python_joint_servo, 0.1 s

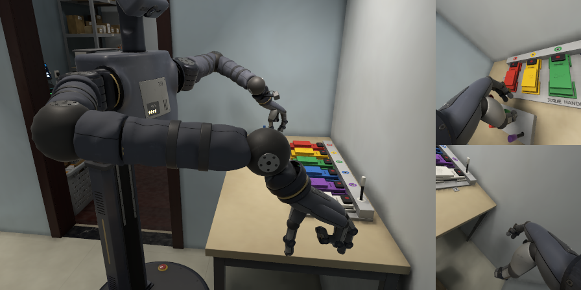R joints 90 47 -96 74 98 -48 -11, 671 -261 982, 0 -1 -100, 82 57 0, 79, tips 15 0 125, 24 93 126, 6 94 126, -10 40 66, -21 39 60. L joints 67 101 -82 132 46 -79 99, 366 487 957, 1 -1 -100, -53 -85 0, 27, tips 15 -26 124, 24 -68 125, 6 -68 124, -10 -40 66, -21 -39 59. Torso joints 706. Base. Camera 730 -745 1346, -44 83 -34, 89 46 -1
right.servo_j([1.577, 0.822, -1.674, 1.292, 1.711, -0.842, -0.190])
right.gripper.move(0.079)
right.move_thumb(0.015, 0.000, 0.125)
right.move_index(0.024, 0.093, 0.126)
right.move_middle(0.006, 0.094, 0.126)
right.move_ring(-0.010, 0.040, 0.066)
right.move_little(-0.021, 0.039, 0.060)
left.servo_j([1.169, 1.759, -1.427, 2.308, 0.796, -1.378, 1.726])
left.gripper.move(0.027)
left.move_thumb(0.015, -0.026, 0.124)
left.move_index(0.024, -0.068, 0.125)
left.move_middle(0.006, -0.068, 0.124)
left.move_ring(-0.010, -0.040, 0.066)
left.move_little(-0.021, -0.039, 0.059)
torso.move(0.706)
base.move(0.000, 0.000, 0.000)

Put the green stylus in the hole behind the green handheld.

right.servo_j([1.576, 0.821, -1.674, 1.289, 1.712, -0.841, -0.191])
right.gripper.move(0.080)
left.servo_j([1.158, 1.817, -1.437, 2.316, 0.802, -1.389, 1.769])
left.gripper.move(0.030)
left.move_thumb(0.015, -0.024, 0.124)
left.move_index(0.024, -0.069, 0.125)
left.move_middle(0.006, -0.069, 0.125)
